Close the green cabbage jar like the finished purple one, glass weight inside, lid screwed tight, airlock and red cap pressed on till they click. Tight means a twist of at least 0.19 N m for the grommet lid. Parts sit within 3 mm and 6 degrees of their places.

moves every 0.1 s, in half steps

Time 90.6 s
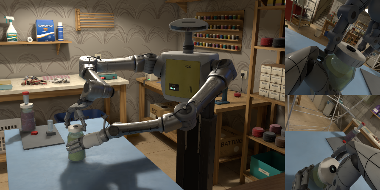C513 R418624604500600500415500553085t510500634i525602635m507602635r489544571e424556677 L418647604432550554563500578079t511498634i525403636m507401635r489403631e552603585

R502496502500402500500e478474572 Lt500469498
R502498502498394500500e475494589 Lt500469498
R504496503498394500500 Lt500469498
R502496502498394500500 Lt500469498
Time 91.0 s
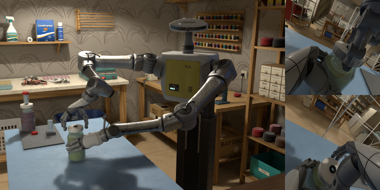C513 R418624604500600501403500475085t510501634i525602635m506602635r489544571e420553694 L418647604432550554563500578079t511498634i525403636m507401635r489403631e552603585

R502498502498394500500 Lt500469498
R502498502498394498500e495484582 Lt500469498
R502496502496396497500 Lt500469498
R500494500496400497500 Lt500469498
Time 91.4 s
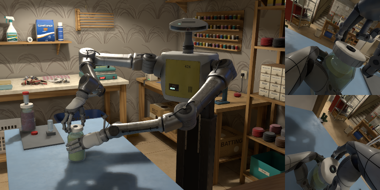C513 R418624604500600502448501415085t510501634i525602635m506602635r489544571e418549711 L418647604432550554562500578079t511498634i525403636m507401635r489402631e552603585

R500496502498404498500e504466513 Lt500469498
R500496500498416498500 Lt500469498
R498494498496428497500 Lt500469498
R498494498498432500500 Lt500469498
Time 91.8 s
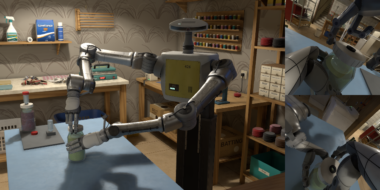C513 R418624604500600501508501400085t510501634i525602635m506602635r489544571e419542712 L418647604432550554563500578079t511498634i525403636m507401635r489402631e552603585

R502494498498426500500e494546473 Lt500469498
R506496499500420498500e491580464 Lt500469498
R504498501501422496500 Lt500470498
R506496499500432498500 Lt500469498
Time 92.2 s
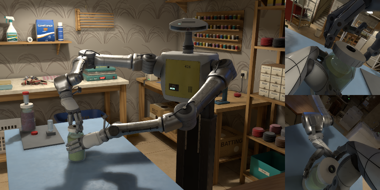C513 R417624604499600500559500420085t510501634i525602635m506602635r489544571e418552706 L418647604432550554562500578079t511498634i525403636m507401635r489403631e552603585

R506496499500452498500 Lt500469498
R506498501502476498500 Lt500469498
Lt500469498
Lt500469498
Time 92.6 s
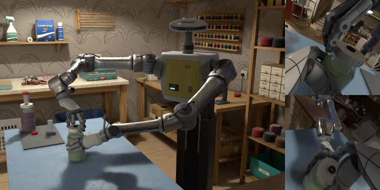C513 R418624604500600500576500435085t510501634i525602635m506602635r489544571e418556701 L418647604432550554563500578079t511498634i525403636m507401635r489403631e552603585

Lt499469498
Lt499469498
R502498500 Lt499469498
Lt499469498
R502498500 Lt499469498
Lt499469498
Lt499469498
Lt499469498
Rt500501500i500498500m500498500 Lt499469498
Rt501505500i500494500m500495500 Lt499469498
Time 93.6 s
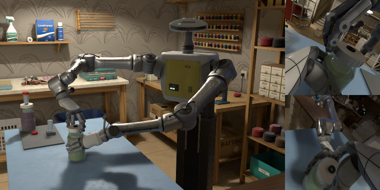C513 R418624604500600500576500435083t511501634i525600635m506601635r489544571e419556700 L418647604432550554563500578079t511498634i525403636m507401635r489403631e552603585

Rt501508500i500491500m500491500 Lt499469498
Rt502510500i500490500m500490500 Lt499469498
Rt502509500i500494500m500495500 Lt499469498
Rt500499500i500500501m500499500 Lt499469498
Rt500513500i500493500m500494499r500500499 Lt499469498
Rt502527497i499485499m500487498r500500497 Lt499469498
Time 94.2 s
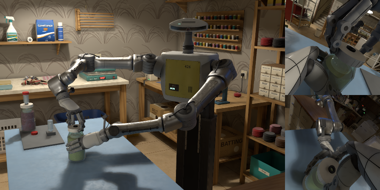C513 R418624604500600500576500435068t512508634i526593636m506592635r489544571e419556700 L418647604432550554562500578079t511498634i525403636m507401635r489403631e552603585

R502498500500504500500t503539493i498480498m500482497 Lt499469498
R502498500500524500500t503538493r500500497 L504496503t499469498
R504498503500546502500t503539492i498479497m500481496r500500497 Lt499469498
R504498503500566502500t503539492r500500497e498468540 Lt499469498
